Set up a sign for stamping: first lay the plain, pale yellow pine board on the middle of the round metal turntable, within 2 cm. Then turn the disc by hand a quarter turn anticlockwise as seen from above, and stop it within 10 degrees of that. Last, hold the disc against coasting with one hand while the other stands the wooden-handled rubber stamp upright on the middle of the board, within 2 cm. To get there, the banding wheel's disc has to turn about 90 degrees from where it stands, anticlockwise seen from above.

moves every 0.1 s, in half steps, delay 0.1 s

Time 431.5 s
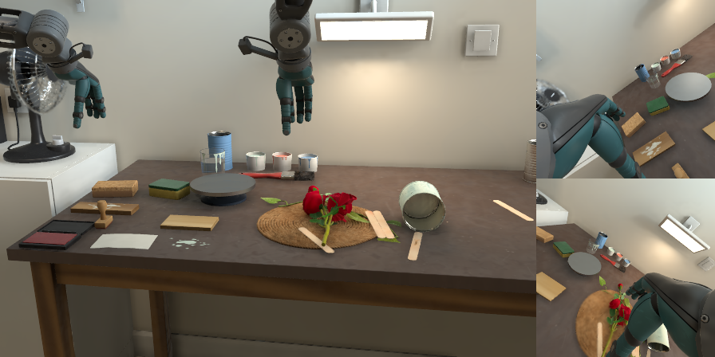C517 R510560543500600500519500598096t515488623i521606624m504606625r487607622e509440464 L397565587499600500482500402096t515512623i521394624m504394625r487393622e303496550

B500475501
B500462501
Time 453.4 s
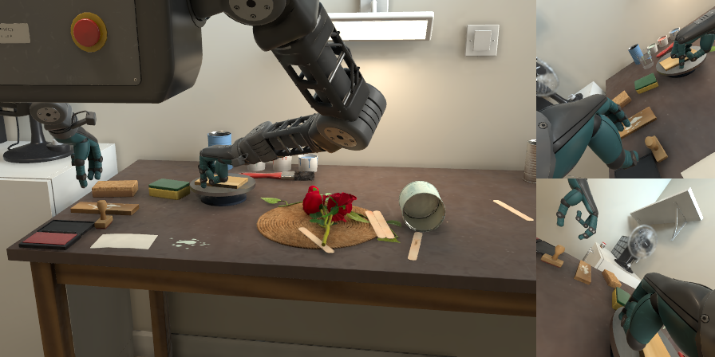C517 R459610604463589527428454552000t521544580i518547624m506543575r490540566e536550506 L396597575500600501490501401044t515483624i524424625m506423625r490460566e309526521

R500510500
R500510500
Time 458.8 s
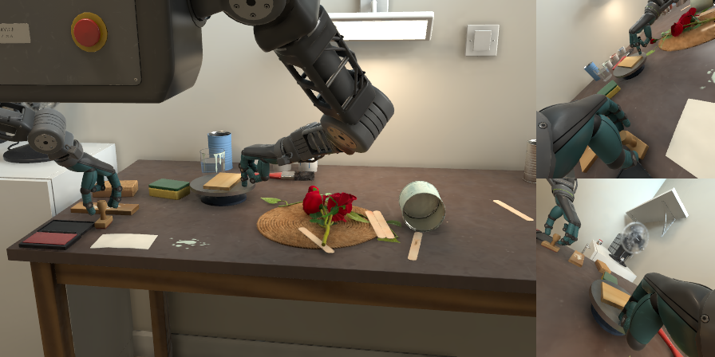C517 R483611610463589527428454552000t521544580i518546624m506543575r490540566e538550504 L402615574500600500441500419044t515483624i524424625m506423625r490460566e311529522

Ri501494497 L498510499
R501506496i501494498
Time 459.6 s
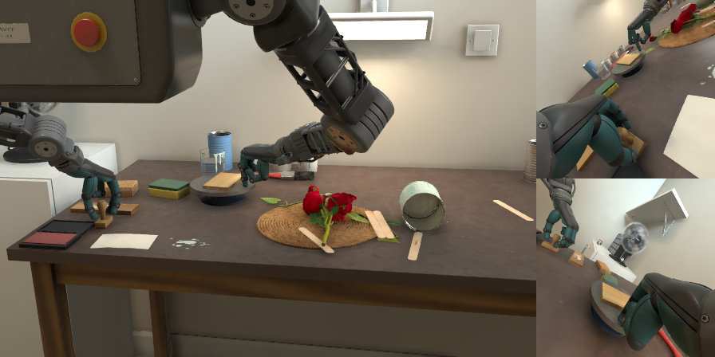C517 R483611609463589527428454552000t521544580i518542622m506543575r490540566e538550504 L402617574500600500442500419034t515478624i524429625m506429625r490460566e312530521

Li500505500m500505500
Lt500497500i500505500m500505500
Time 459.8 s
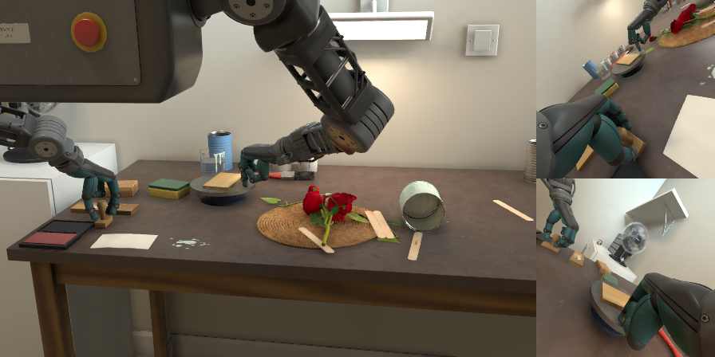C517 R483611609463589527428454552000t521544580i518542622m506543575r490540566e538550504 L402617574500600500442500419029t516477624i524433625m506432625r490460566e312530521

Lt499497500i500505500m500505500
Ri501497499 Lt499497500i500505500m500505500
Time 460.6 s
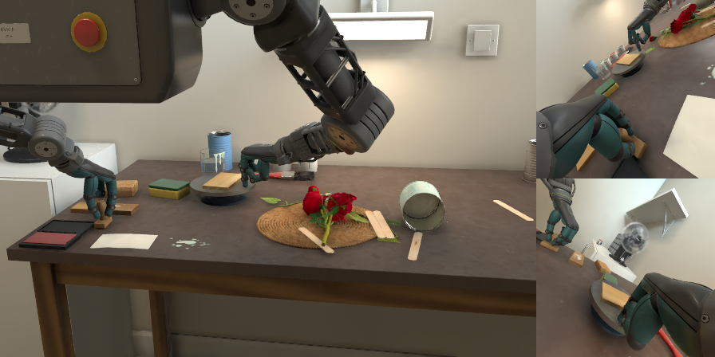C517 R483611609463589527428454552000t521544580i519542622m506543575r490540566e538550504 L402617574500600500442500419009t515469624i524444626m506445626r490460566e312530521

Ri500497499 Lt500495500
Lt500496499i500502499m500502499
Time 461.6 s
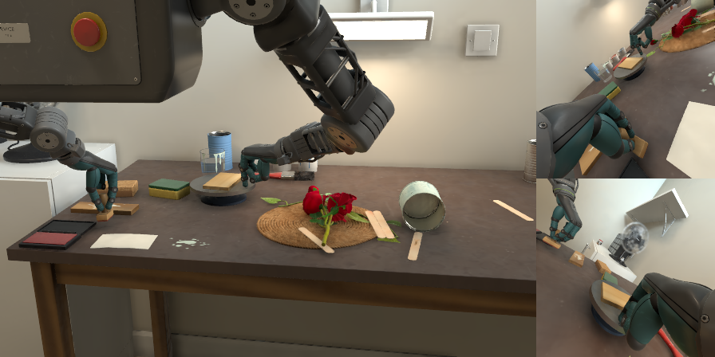C517 R483611609463589527428454552000t521544580i518543622m506543575r490540566e538550504 L404611575500600500442500419002t516465624i524449625m507447626r490460561e312529522

Ri500497499 L574436546i498504499r500499497
L579444550
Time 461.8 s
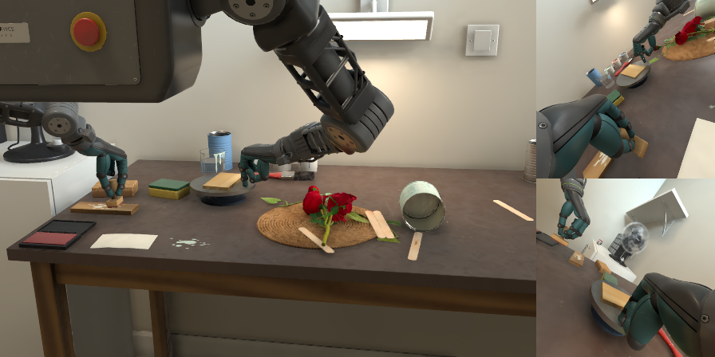C517 R483611609463589527428454552000t521544580i518543622m506543575r490540566e538550504 L413603581500600500442500419002t516465624i524449625m507447626r490459559e317529529

R500504497 L583464554
L591482557r500499498
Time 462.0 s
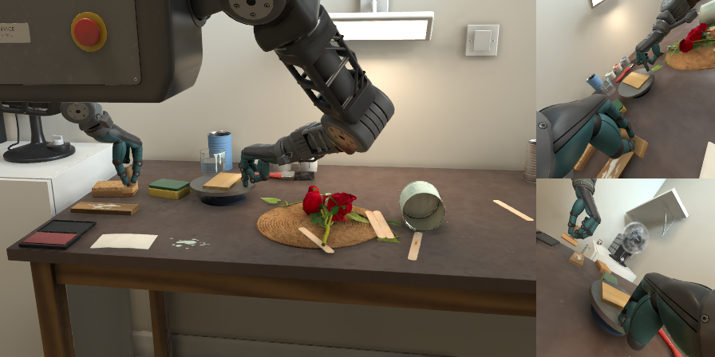C517 R483611609463589527428454552000t521544580i518542622m506543575r490540566e538550504 L419599585500600500442500419002t516465624i523449625m507447626r490459557e320530532

R501506498 L595494558
R501506498 L595498558t499488496r500499499e592516553
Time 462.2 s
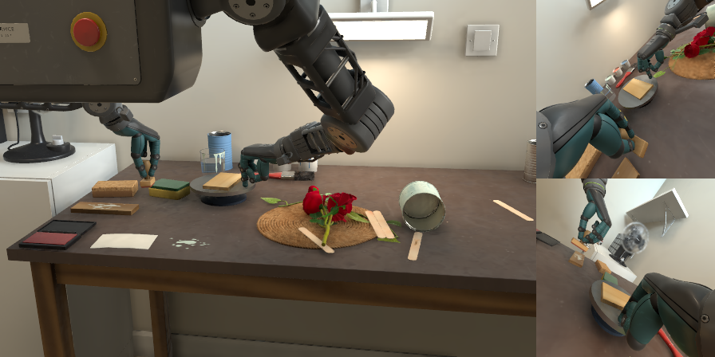C517 R483611609463589527428454552000t521544580i518542622m506543575r490540566e538550504 L429598591500600500442500419002t516465624i523449625m507447626r490458556e328533538

L592500559t499486495i499506498m498509495r500499500
Ri500498499 L592500559t500484495m498510495
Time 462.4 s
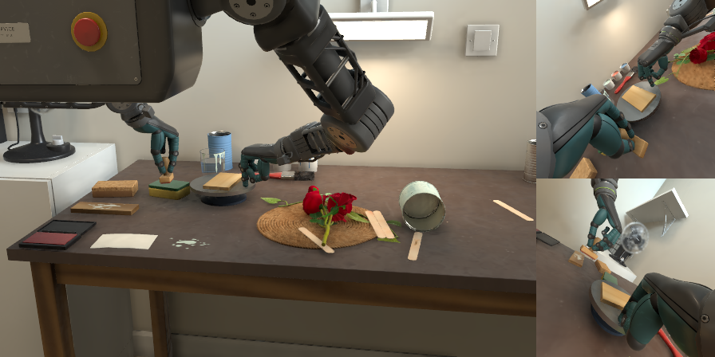C517 R483611609463589527428454552000t521544580i518542622m506543575r490540566e538550504 L442598599500600500442500419002t515465624i523449625m507447626r490457556e343536546

L592500559t500484494i499507497
Ri500499499 L592500559i498506497
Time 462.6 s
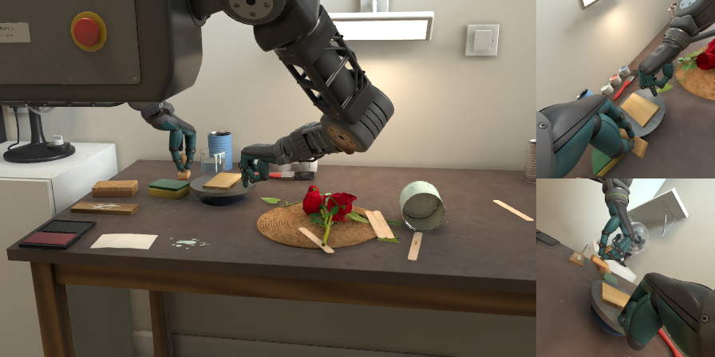C517 R483611609463589527428454552000t521544580i518542622m506543575r490540566e538550504 L452598606500600500442499419000t515464624i524449625m505448625r490457556e354537550

L591502557t500484494i498507497m500510495
L586506553
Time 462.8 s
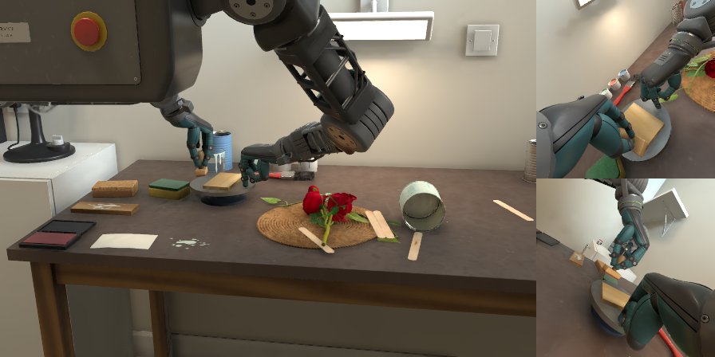C517 R483611609463589527428454552000t521544580i518542622m506543575r490540566e538550504 L459598610500600499442499419000t515463624i524449625m505449625r490457556e360537551

L561518537
L530530518
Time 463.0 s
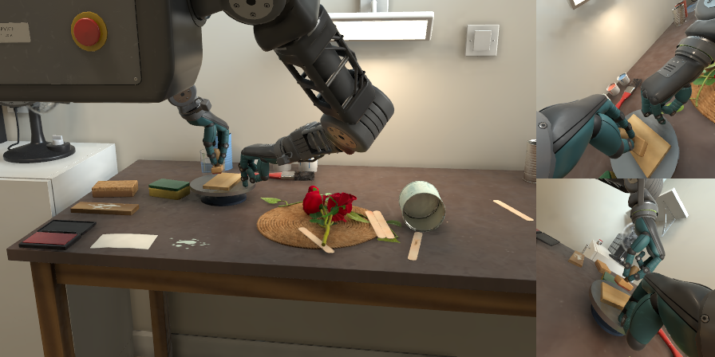C517 R484611610463589527428454552000t521544580i518543622m506543575r490540566e538550504 L469599617500600499442499419000t515463624i524449625m505449625r490457556e376536553

Ri500497499 L506526505
Lt499487496i498505498m500509496
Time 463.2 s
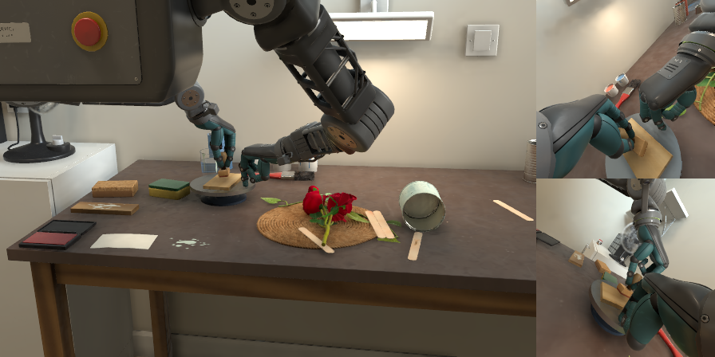C517 R483611609463589527428454552000t521544580i518543622m506543575r490540566e538550504 L470602617500600500442500419000t515463624i524450625m505449625r490457556e378537553

Ri500496499 L500502500t499490497i498504499m500507497
Lm500507496
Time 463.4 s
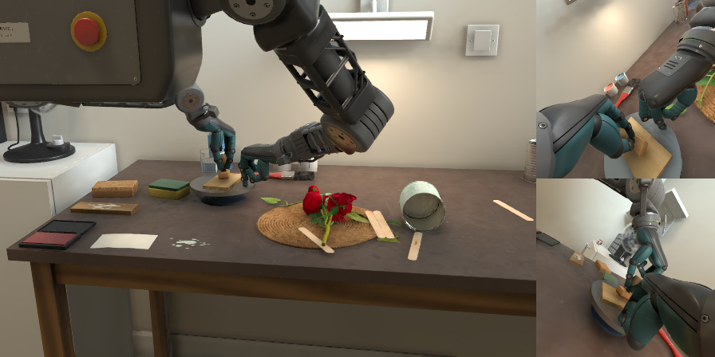C517 R483611609463589527428454552000t521544580i518542622m506543575r490540566e538550504 L470602617500600500442500419000t515464624i524449625m506449626r490457556e378537553

R500504497
R500504497i500500499 Li499505498
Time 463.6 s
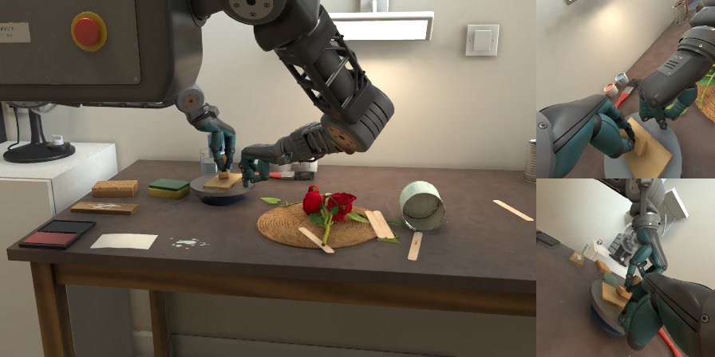C517 R484611609463589527428454552000t521543580i518542622m506543575r490540566e538550504 L470603617500600500442500419000t515464624i523449626m506449626r490457556e378537553

Ri500500499 L498504499
Ri499501500 L500508500
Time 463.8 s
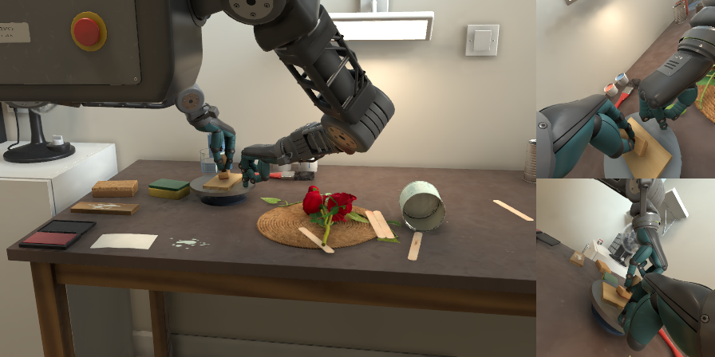C517 R484611609463589527428454552000t521543581i518542623m506543575r490540566e538550504 L470603617500600500442500419000t515464624i524449625m506449626r490457556e378537553

R498504499i499502500 L500510500
Ri499503500 L500508500
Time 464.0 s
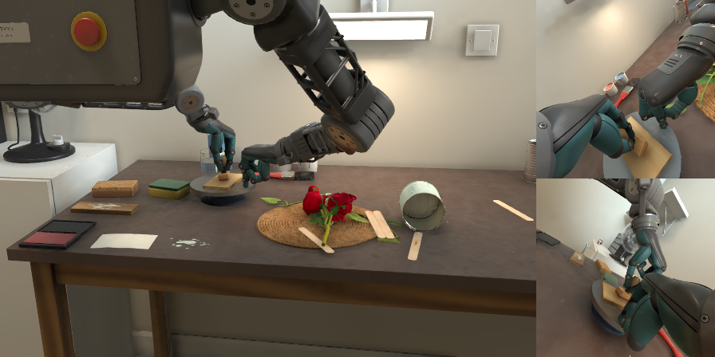C517 R484611609463589527428454552000t521543581i518543623m506543575r490540566e538550504 L470603617500600500442500419000t515464624i524450625m506449625r490457556e378537553

Ri499504501 L498500499t498488496
hold
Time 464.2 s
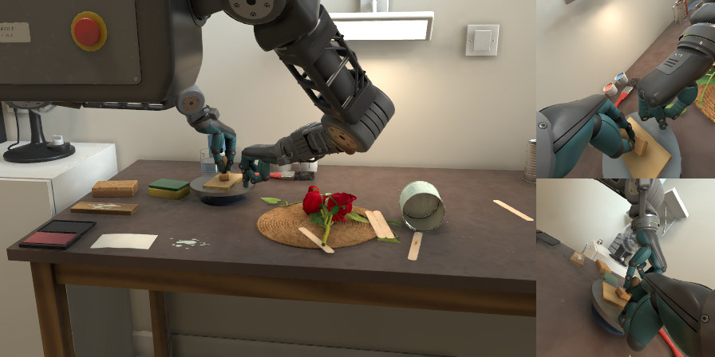C517 R484611609463589527428454552000t521543581i518543623m506543575r490540566e538550504 L470604617500600500442500419000t516464624i524449625m506449625r490457556e378537552

Ri498505501
L499500502m500508496
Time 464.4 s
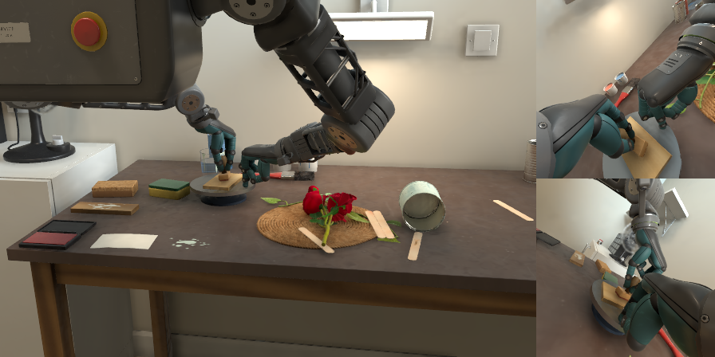C517 R484611609463589527428454552000t521543581i518544623m506543575r490540566e538550504 L470603617500600500442500419000t515464624i524449625m506449625r490457556e378537552

Ri498505501
Ri498506501
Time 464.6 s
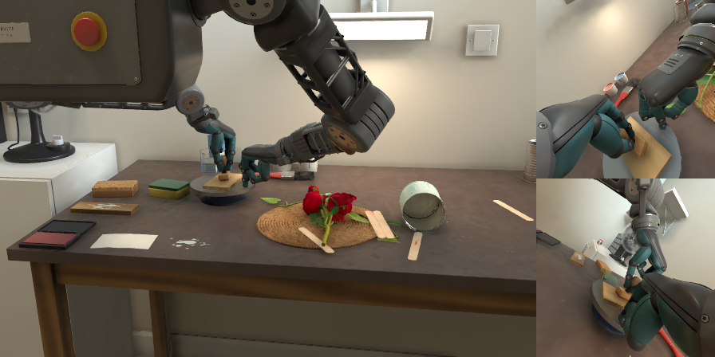C517 R484611609463589527428454552000t521543581i518544623m506543575r490540566e538550504 L470603617500600500442500419000t515464624i524449625m506449625r490457556e378537552

Lt499493498i499503499m500505498
Ri498506502 Lt500499500i500501500m500501500
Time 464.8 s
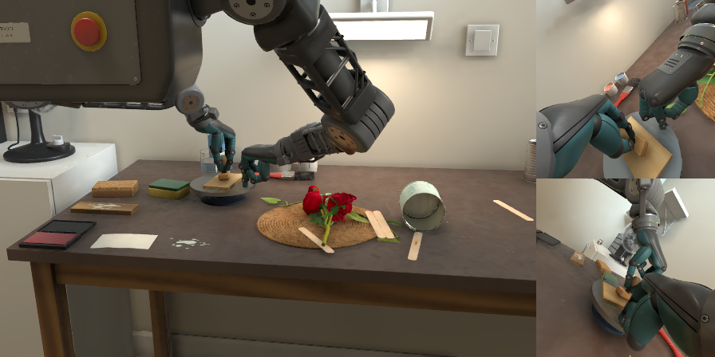C517 R484611609463589527428454552000t521543581i518545624m506543575r490540566e538550504 L470603617500600500442500419000t515464624i524449625m506449626r490457556e378537553

R499504502i498504501 Lt500502500i500498500m500498500
Ri498504501 Lt500504500i500496500m500496500
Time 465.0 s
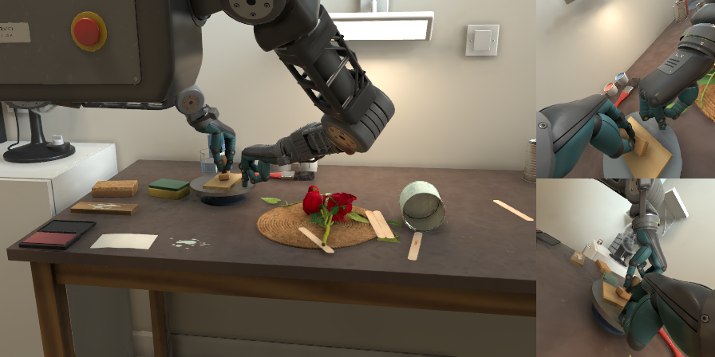C517 R484611609463589527428454552000t521544580i517547624m506543575r490540566e538550504 L470603617500600500442500419002t516465625i525449626m506448626r490457556e378537553

Ri499503501 Lt499507500i501490500m500488500r500501501
Ri498504501 Lt499515499i500482499m500482499r500501505
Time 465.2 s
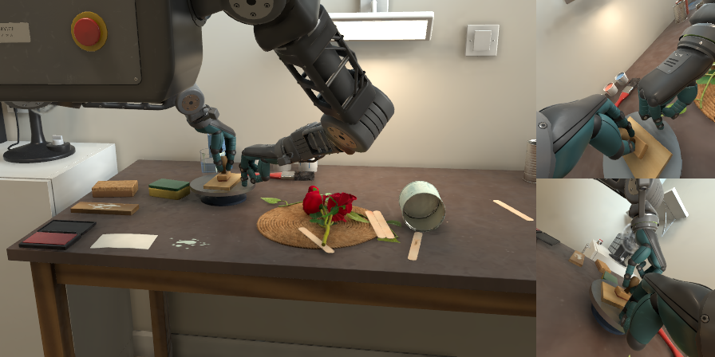C517 R484611609463589527428454552000t521544580i517548624m506543575r490540566e538550504 L470603617500600500442500419007t515468625i524446625m506446626r490457556e378537552

R497504497 Lt500511500i500484500r500503507
Ri499500500 Lt500504500i499490500m500492500r500502507
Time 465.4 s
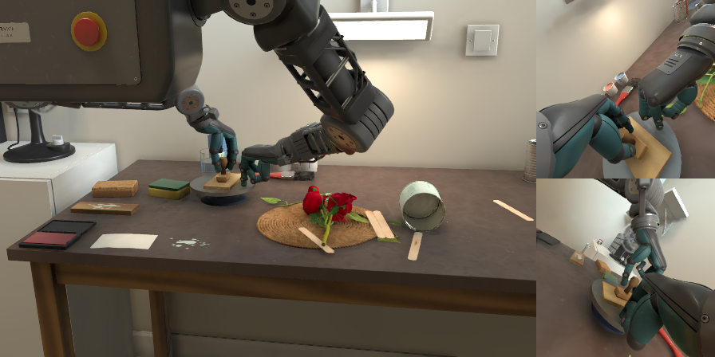C517 R484612609463589527428454552000t521544580i517549625m506543575r490540566e538550504 L470603617500600500442500419031t515478624i525433625m506432625r490459560e378537552

R498504499 Lr500501505
Ri499501500 Li499500500r500500503
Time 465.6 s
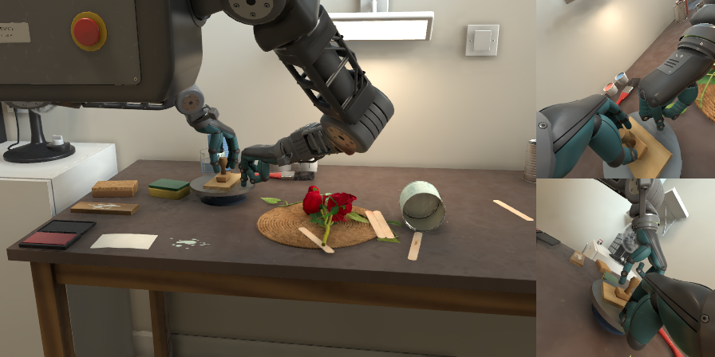C517 R484612609463589527428454552000t521544580i517549625m506543575r490540566e538550504 L470603617500600500442500419034t515478624i524430625m506429625r490460563e378537552

Ri499500500
hold
hold
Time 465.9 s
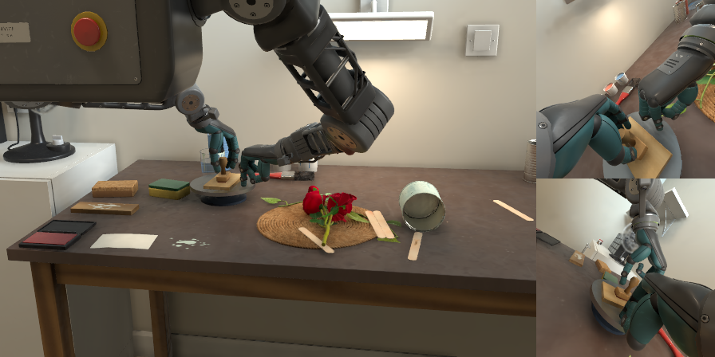C517 R484612609463589527428454552000t521544580i517550625m506543575r490540566e538550504 L470603617500600500442500419032t515477625i524430625m506429626r490460565e378537552

Ri499499499 L498480499t500509500i500491500m500491500
L498458499t500516500i500484500m500484500
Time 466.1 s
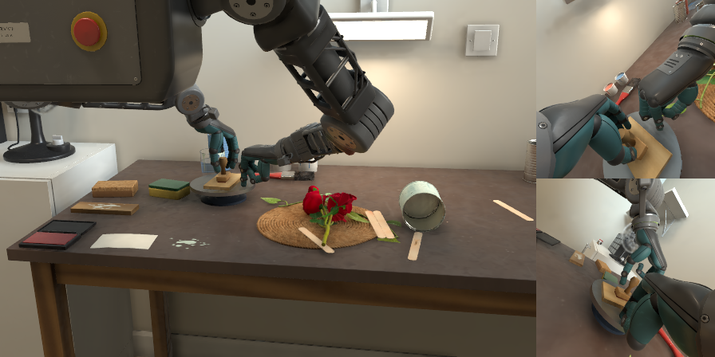C517 R484612609463589527428454552000t521544580i517550625m506543575r490540566e538550504 L470603617500600500442500419032t515477625i524430625m506429626r490460566e378537552

L500438500
Ri499502500 L498428499
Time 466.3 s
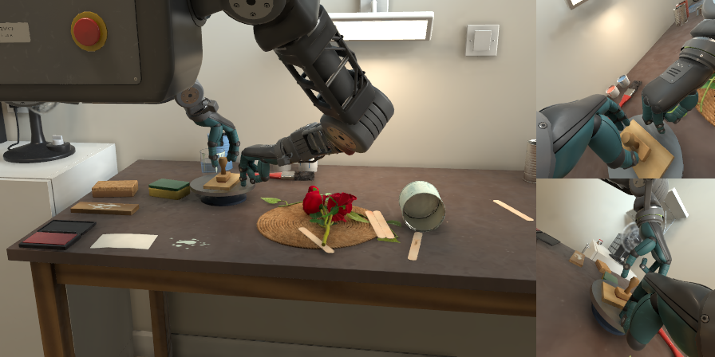C517 R483611609463589527428454552000t521544580i517550625m506543575r490540566e538550504 L470596617500600500442500419058t515489625i524416625m506416626r490460566e376535554

R500498497i500497499 L491422492
R498488499 L479426482
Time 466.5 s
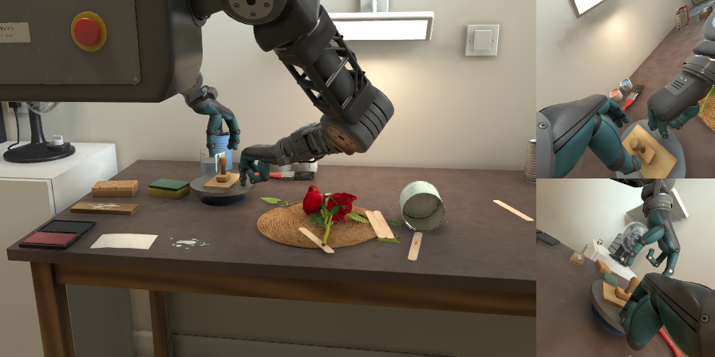C517 R484611609463589527428454552000t521544580i517551625m506543575r490540566e538550504 L469587617500600500442500419063t515492625i524414625m506414626r490460566e374533555

R498468499 L456444462e435484505
R503446497i500499500 L437460445
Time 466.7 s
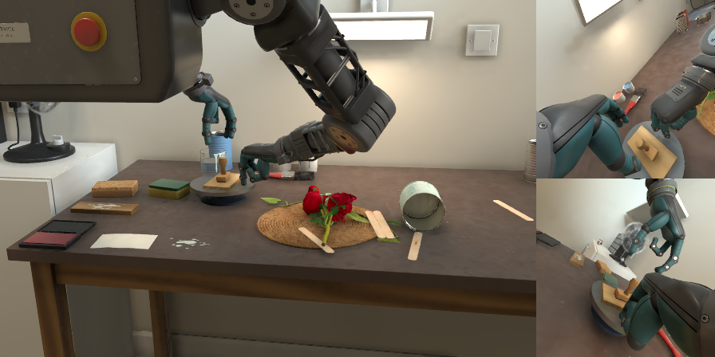C517 R483609609463589527428454552000t521544580i517547624m506543575r490540566e540549503 L465581613500600501442501419064t515493624i524414625m506414626r490460566e367531556

R517430483 L424474434
R533422465 L427478434
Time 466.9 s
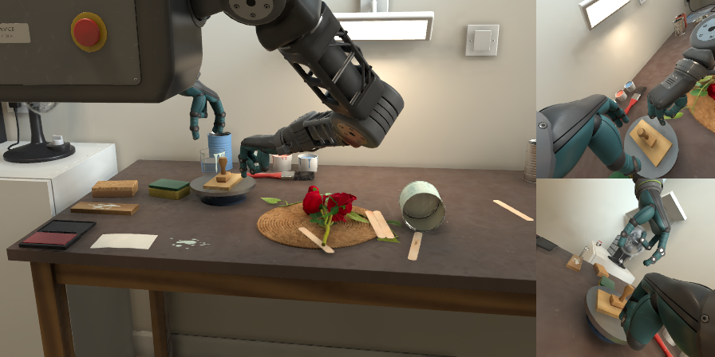C517 R484603608463589527428454552000t521544580i517548624m506543575r490540566e542548503 L459578608500600501442501419064t515493624i524414625m506414626r490460566e362531555

R549424450e574456451 L444482449
R550430445 L462488464
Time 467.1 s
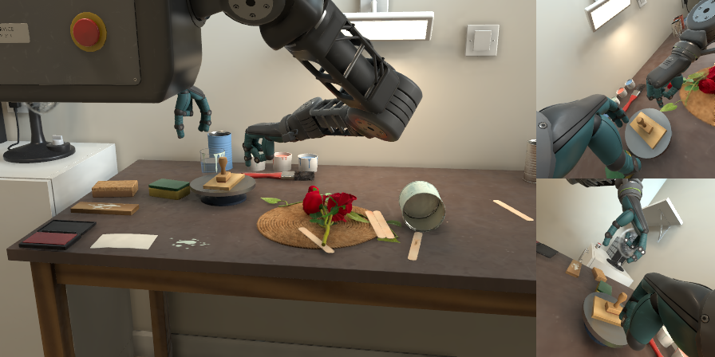C517 R489593602463589527428455552000t521544580i517548624m506543575r490540566e553542496 L451575601500600501442501419064t515493624i524414625m506414626r490460566e349531552

R541446456 L482494484
R526464470 L494500495
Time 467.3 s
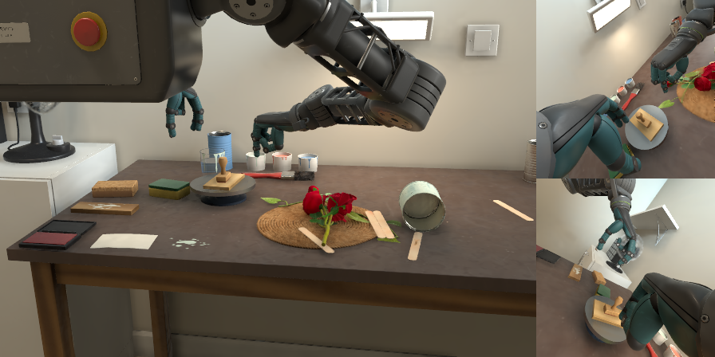C517 R494587597464589527428455552000t521544580i517548624m506543575r490540566e559538491 L448575599500600500442501419064t515493624i524414625m506414626r490460566e347531551

R513482485
hold
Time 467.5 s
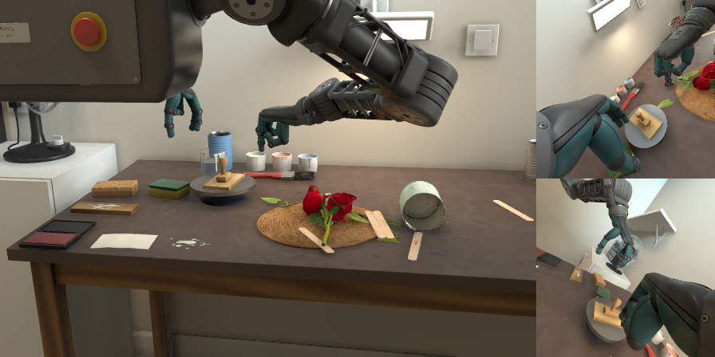C517 R496585595463589527428455552000t521544580i517548624m506543575r490540566e560537489 L448575598500600500442500419064t515493624i524414625m506414626r490460566e347531551

R500500500
hold
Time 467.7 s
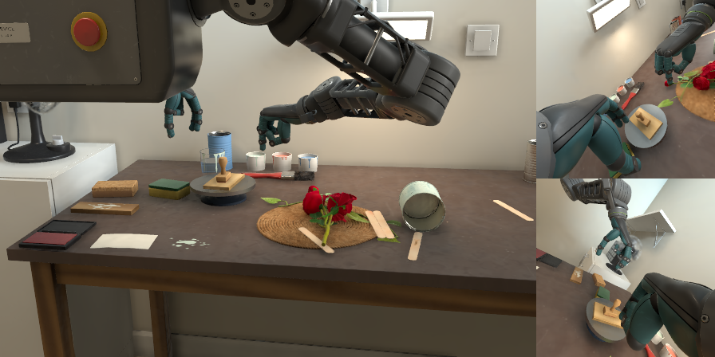C517 R496584595463589527428455552000t521544580i517548624m506543575r490540566e561536489 L448575598500600500442500419064t515493624i524414625m506414626r490460566e347531551

hold
hold
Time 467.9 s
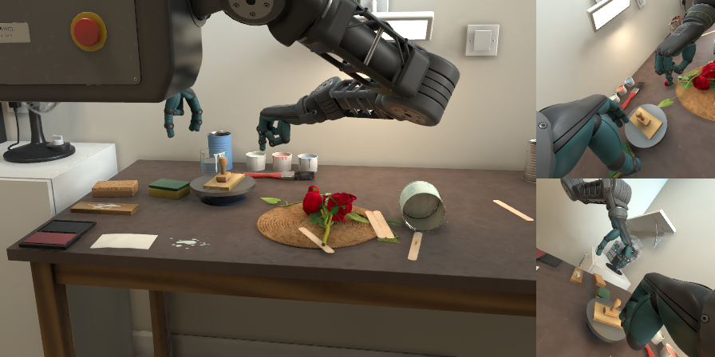C517 R496585595463589527428455552000t521544580i517548624m506543575r490540566e561536489 L448575598500600500442500419064t515493624i524414625m506414626r490460566e347531551

hold
hold
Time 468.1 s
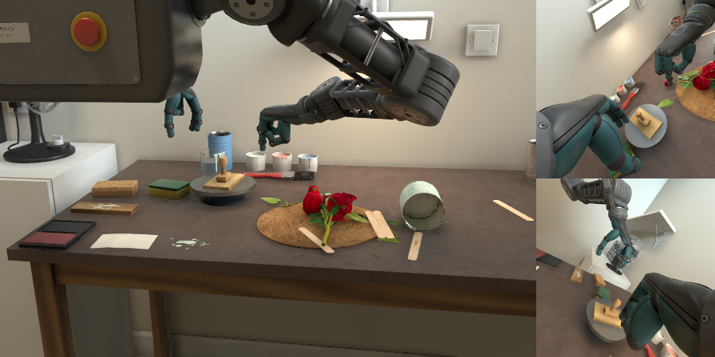C517 R496585595463589527428455552000t521544580i517548624m506543575r490540566e561536489 L448575599500600500442500419064t515493624i524414625m506414626r490460566e347531551

hold
hold
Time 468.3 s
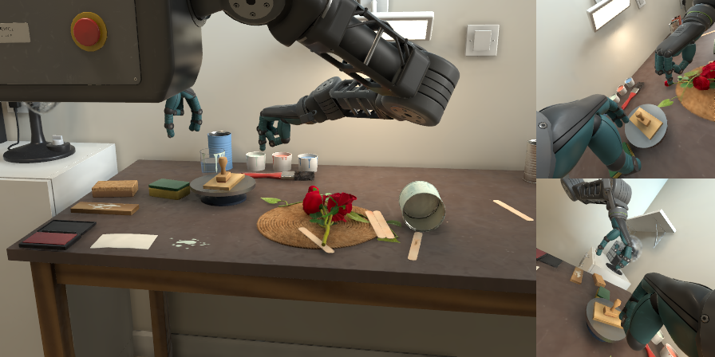C517 R496585595463589527428455552000t521544580i517548624m506543575r490540566e561536489 L448575599500600500442500419064t515493624i524414625m506414626r490460566e347531551

done
